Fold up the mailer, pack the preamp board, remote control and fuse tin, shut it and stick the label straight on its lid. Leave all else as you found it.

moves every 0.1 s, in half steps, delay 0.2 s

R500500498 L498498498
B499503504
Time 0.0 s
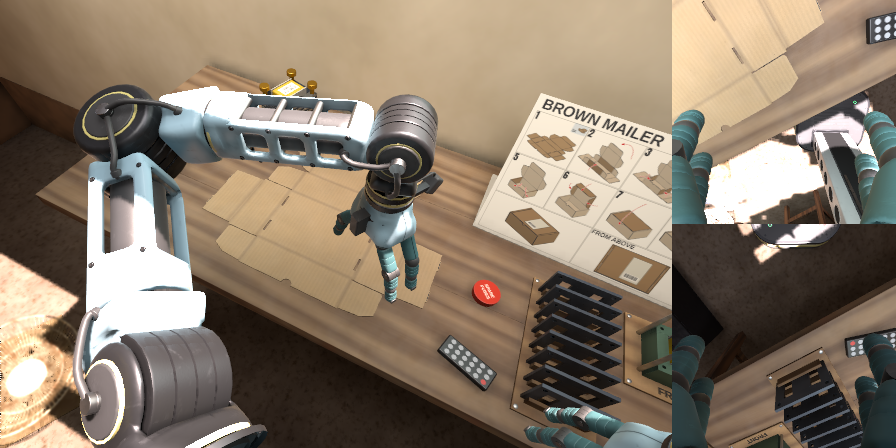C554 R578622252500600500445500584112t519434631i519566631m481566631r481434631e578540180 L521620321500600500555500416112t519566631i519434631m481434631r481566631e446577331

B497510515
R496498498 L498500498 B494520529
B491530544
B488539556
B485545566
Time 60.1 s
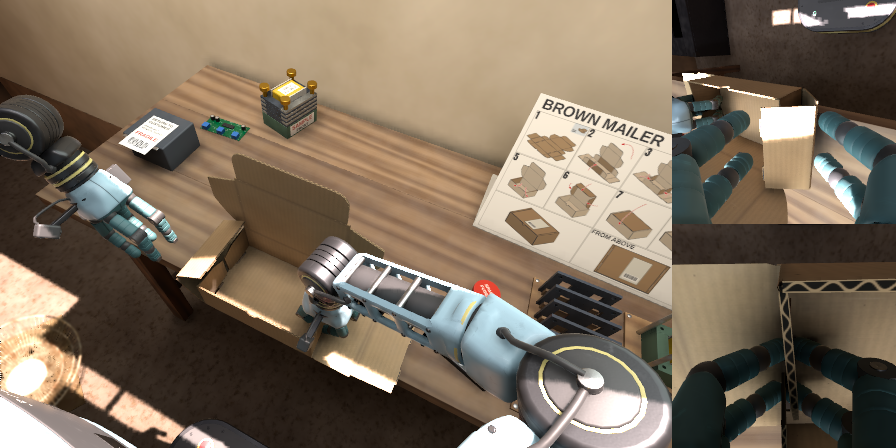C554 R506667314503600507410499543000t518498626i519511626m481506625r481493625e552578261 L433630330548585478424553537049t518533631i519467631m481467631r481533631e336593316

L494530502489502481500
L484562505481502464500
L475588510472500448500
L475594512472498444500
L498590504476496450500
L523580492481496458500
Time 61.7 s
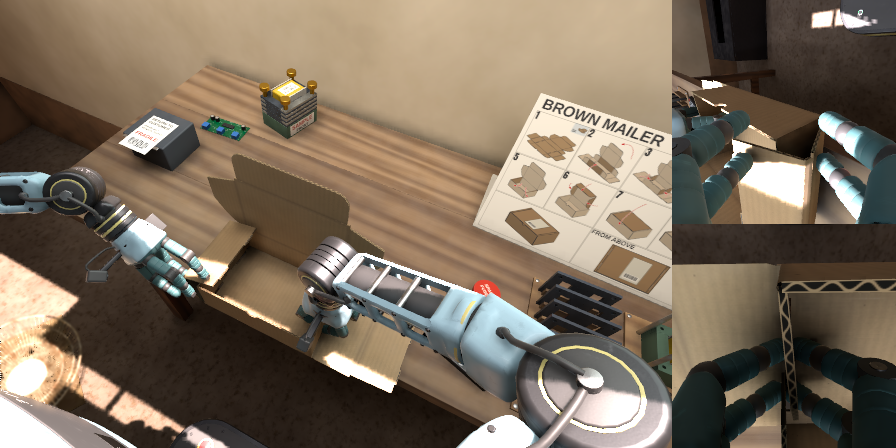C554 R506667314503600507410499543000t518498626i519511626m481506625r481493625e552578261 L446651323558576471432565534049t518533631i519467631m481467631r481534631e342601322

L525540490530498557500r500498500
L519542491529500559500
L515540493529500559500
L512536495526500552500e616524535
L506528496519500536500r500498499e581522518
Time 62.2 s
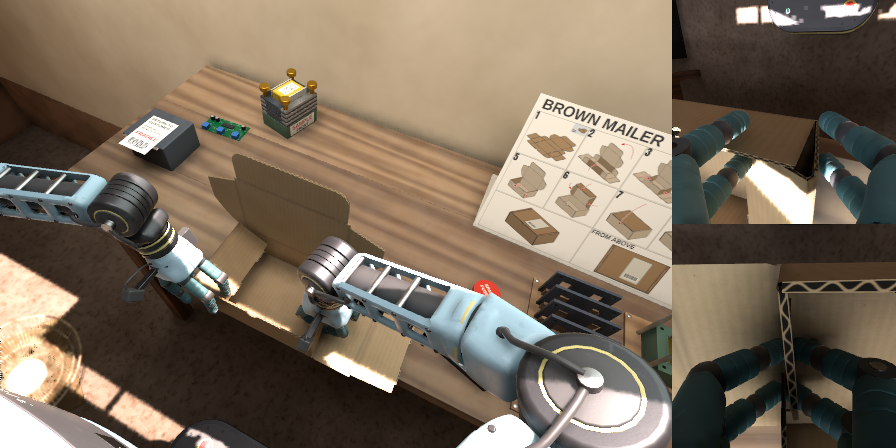C554 R506667314503600507410499543000t518498626i519511626m481506625r481493625e552578261 L451658321523597489413526542050t518533631i519467631m481466631r481534631e365606336

L502518498
Lm500506500
Lm500507500r500498500
hold
Lm500508500
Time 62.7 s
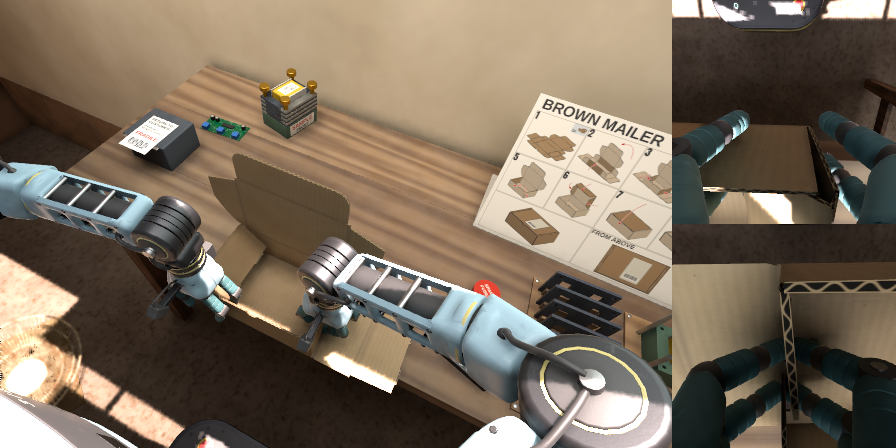C554 R506667314503600508410499543000t518498626i519511626m481506625r481493625e552578261 L452662321504600499410504544050t518533631i519467631m481463631r481533631e375609338

L500494502494500494500m500508500
L498480504487500481500m500508500
L496466506481500464500
L493458507474500450500m500509499r500497500
L491462507476500450500m500512499
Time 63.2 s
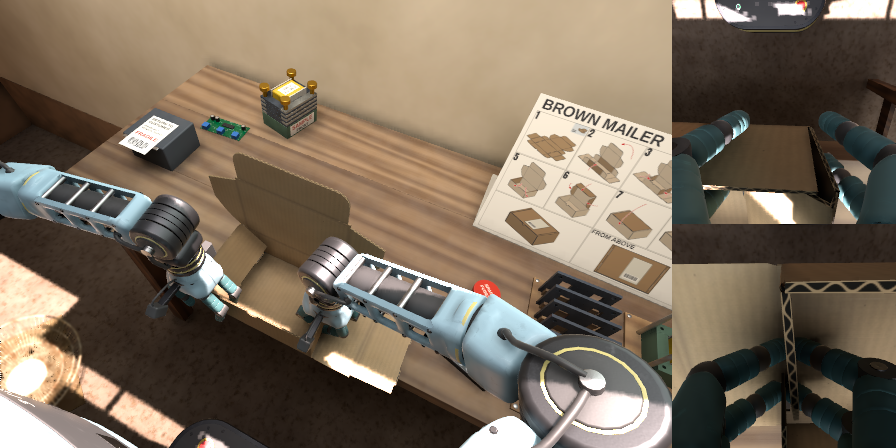C554 R506667314502600508410499543000t518498626i519511626m481506625r481493625e552578261 L452661321509599496411510544050t518533631i519467631m481463632r481534631e370608337

L494474506m500514498r500494500
Lm500516498r500491500
L502492502496500494500m500516498r500488499
Lm500516498r500486499
Lm500516497r500484498
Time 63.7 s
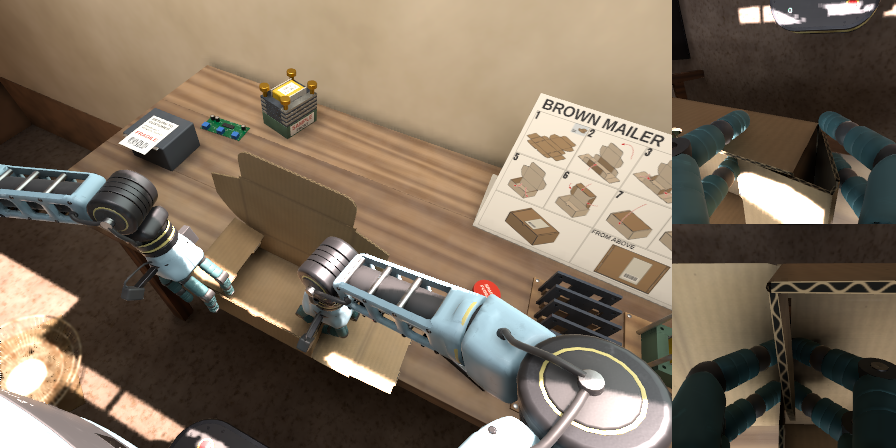C554 R506667314502600507410499543000t518498626i519511626m481506625r481493625e552578261 L451655321533593484417536542050t518533631i519467631m481463632r481541632e357607332

Lr500482498
L500500500t500508500i500491500m500508498r500489498
L498504500500498500500t500520500i500480500m500494501r500502500
L492506501498498496500i500481500m500490501r500504500
L481498507488498477500m500488501r500506501
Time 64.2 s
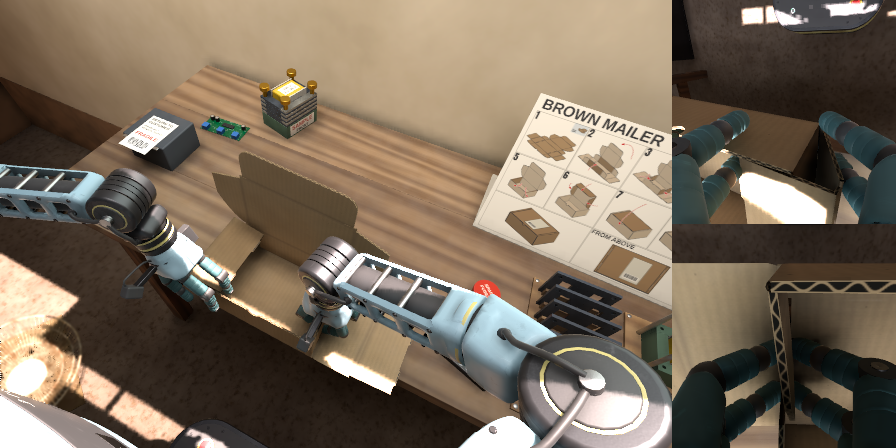C554 R506667314502600507410499543000t518498626i519511626m481506625r481493625e552578261 L451655321533593484417537542057t518537631i519463631m481464631r481542632e357607332

L469484514475500456500m500488500r500505500
L456474527467500439500m500491499r500505500
L452470544465500431500r500505499
L469474568471498436500
L489478585476496444500
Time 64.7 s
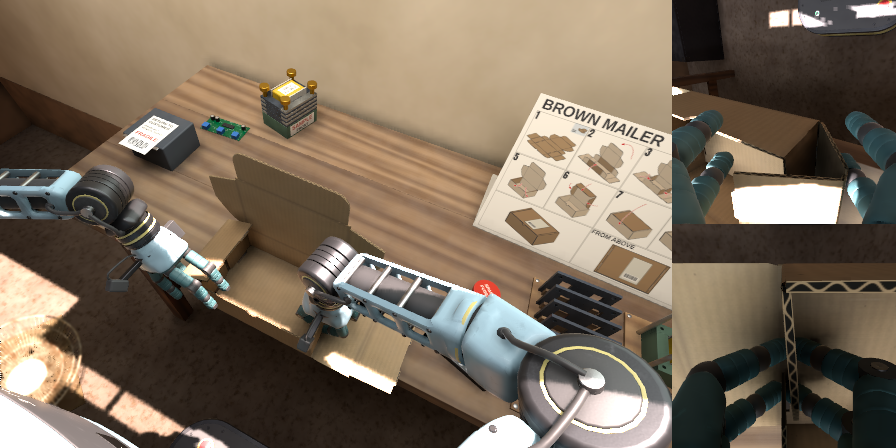C554 R506667314503600507410499543000t518498626i519511626m481506625r481493625e552578261 L446653323554580472428560535089t518553631i519447631m481449632r481550632e341602320

L509484589481496456500
L520490576484498469500
L518494552491498481500
hold
hold
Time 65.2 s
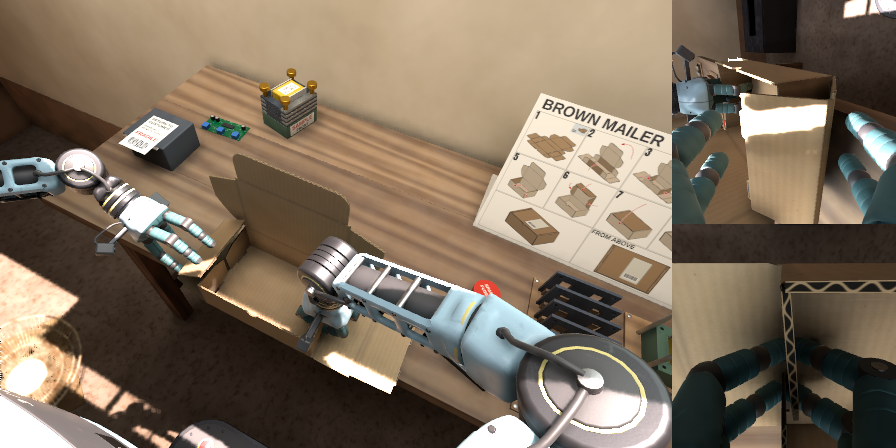C554 R506667314503600507410499543000t518498626i519511626m481506625r481493625e552578261 L445648338577552463453585523090t518553631i519447631m481447631r481553631e340604319

L502500500500500498500
hold
hold
hold
R502524494504500502500 L506502494502500502500t500488500i500512500m500511500r500488500
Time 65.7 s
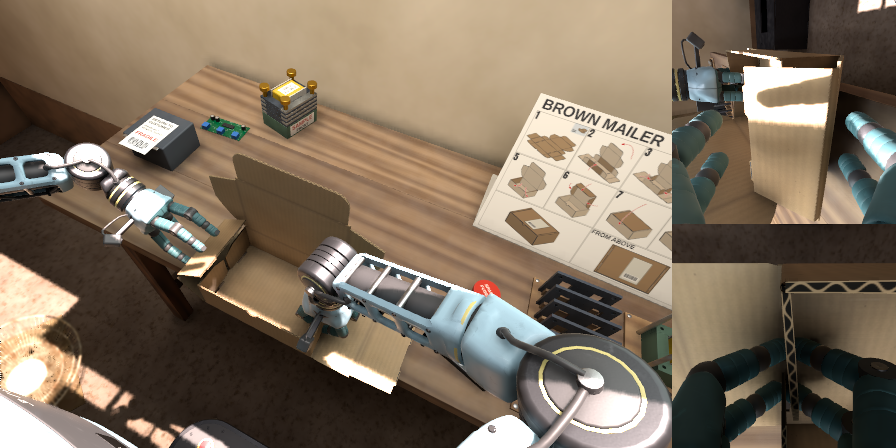C554 R506667314503600507410499543000t518498626i519511626m481506625r481493625e552578261 L446648340578550463456587522090t518553631i519447631m481447631r481553631e341604320

R504522494505500508500 L511502489502502504500
R505522492509500515500 L513500485503502508500t500488500i500512500m500511500r500488500
R505520492509500519500 L512496481505502510500t500497500i500512500m500511500r500488500
R505520492511500519500 L514492481505500512500t500503500i500512500m500511500r500488500
R504518494511500519500 L516492481507500515500i500512500m500511500r500501500
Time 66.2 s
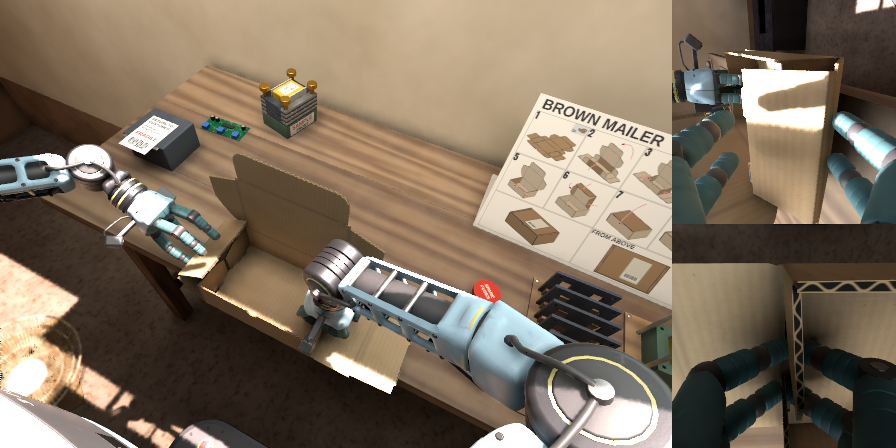C554 R506667314497599510410493543000t518498626i519511626m481506625r481493625e555579257 L447649339577552462454585523066t518541631i519459631m481458631r481541631e341604320

R504516494509500515500 L517492483507500517500t500493500i500507499m500507499r500493499
R502516494505500512500 L519492485509500517500i500504499m500505499r500493499
L521494488509500517500t500490500i500504499m500504499r500490499
L521496490509500517500t500492499i500506499m500506499r500490499
L521500490509500517500t500493499i500507499m500506499r500491499
